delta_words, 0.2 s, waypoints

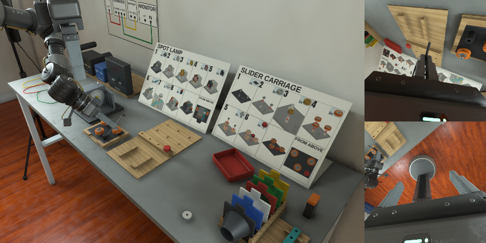R -209 203 519, 0 100 0, 40 0 -92, 110. L -254 572 843, 70 71 2, -37 34 87, 4. Base. Camera 680, 0 55 83, 100 0 0

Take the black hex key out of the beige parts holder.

R right 0 L left 8 down 2 away 10 tipnear 10 ccw 6 tipright 3 close 4 B500500500
